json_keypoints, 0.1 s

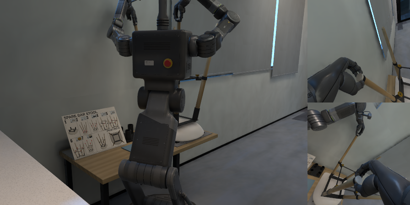R 368 26 1437, 21 7 -98, 63 75 19, 17, tips 12 32 124, 24 63 124, 7 65 125, -10 43 56, -22 42 51. L 557 431 1440, 23 -13 -97, -93 -32 -18, 17, tips 16 -32 123, 24 -64 125, 5 -63 125, -10 -43 56, -22 -41 51. Base. Camera -1362 -475 1266, 91 36 -21, 36 -93 0
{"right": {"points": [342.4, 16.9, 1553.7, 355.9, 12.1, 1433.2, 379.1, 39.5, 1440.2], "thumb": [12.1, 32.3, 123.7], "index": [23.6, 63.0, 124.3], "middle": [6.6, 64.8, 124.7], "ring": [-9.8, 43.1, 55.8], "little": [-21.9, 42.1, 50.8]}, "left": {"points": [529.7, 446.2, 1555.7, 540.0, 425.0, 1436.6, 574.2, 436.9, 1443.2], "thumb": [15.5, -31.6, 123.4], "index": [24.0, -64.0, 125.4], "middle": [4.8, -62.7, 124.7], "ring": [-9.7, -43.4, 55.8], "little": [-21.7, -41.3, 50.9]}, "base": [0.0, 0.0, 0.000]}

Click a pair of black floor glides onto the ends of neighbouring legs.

{"right": {"points": [345.1, 19.3, 1540.6, 362.1, 18.9, 1421.4, 374.8, 33.9, 1424.9], "thumb": [20.4, 73.2, 101.7], "index": [20.4, 44.4, 116.8], "middle": [4.8, 43.2, 115.0], "ring": [-10.3, 42.9, 55.8], "little": [-21.4, 41.9, 51.1]}, "left": {"points": [535.4, 444.4, 1541.1, 550.1, 425.9, 1423.0, 568.8, 432.3, 1426.0], "thumb": [20.6, -70.4, 103.6], "index": [20.3, -41.2, 116.4], "middle": [4.9, -41.7, 114.8], "ring": [-9.8, -43.6, 55.4], "little": [-21.2, -40.9, 51.3]}, "base": [0.0, -0.1, -0.001]}
